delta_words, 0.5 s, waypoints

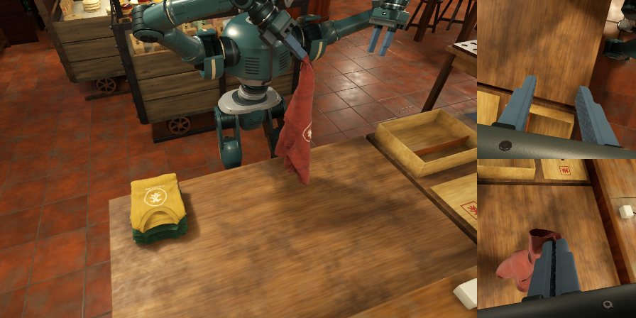R 158 342 773, 71 69 -10, 28 -42 -86, 2. L 446 420 961, -19 95 -25, -31 18 93, 43. Base. Camera 1691, -1 68 73, 100 2 0

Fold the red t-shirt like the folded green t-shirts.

R up 42 tipaway 0 close 2 L up 41 B500500500
